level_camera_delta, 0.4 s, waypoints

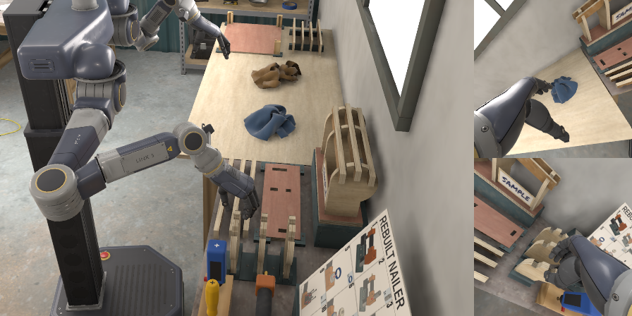R 28 819 930, 0 100 0, 100 0 -10, 28, tips 15 25 124, 21 69 125, 4 68 125, -12 69 122, -28 71 109. L -71 712 1594, 0 100 0, -100 0 -10, 96, tips 15 12 123, 21 -106 124, 4 -106 125, -13 -107 122, -28 -104 102. Base. Camera 1816, 2 58 81, 100 -3 0

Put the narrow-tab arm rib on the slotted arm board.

R502554500500499500485t500507500i500491500m500491500r500491500l500491500 L500500500 B500500501
